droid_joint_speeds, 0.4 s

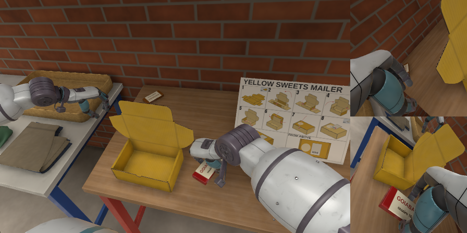R joints 83 80 -72 131 79 -46 -23, 542 -261 150, 20 -8 -98, 36 93 0, 31, tips 21 21 153, 23 90 154, 9 55 79. L joints 88 71 -73 121 56 -46 32, 680 253 183, 15 -7 -99, -88 44 -17, 30, tips 21 -33 153, 30 -83 155, 6 -83 155. Torso joints 472. Base. Camera 103 -375 835, 65 31 -69, 31 -94 -12

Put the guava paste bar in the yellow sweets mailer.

[0.07, -0.46, -0.03, -0.04, 0.12, -0.23, -0.36, 0.86, 0.000, 0.000, 0.000, 0.000, 0.000, 0.000, 0.000, 0.000, 0.000, 0.00, 0.00, 0.00, 0.00, 0.00, 0.00, 0.00, 0.75, 0.000, 0.000, 0.000, 0.000, 0.000, 0.000, 0.000, 0.000, 0.000, 0.001, 0.000, 0.000, 0.000]
